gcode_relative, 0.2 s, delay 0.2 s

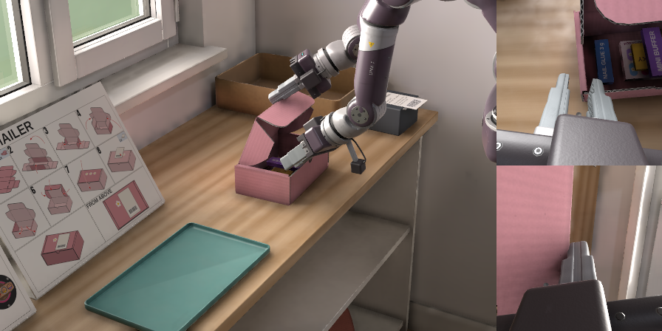R 635 -13 198, 75 35 -56, 51 23 83, 0. L 534 114 113, 74 -4 -68, -22 -96 -18, 24. Base. Camera -131 1570 877, 42 -80 -44, -89 -46 -2

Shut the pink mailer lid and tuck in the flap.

T1 G91 G1 X-3.6 Y0.6 Z-2.0 A-0.2 B0.1 C1.5 S0.0
T2 G91 G1 X-7.7 Y1.6 Z2.3 A8.5 B-3.6 C-11.0 S15.9
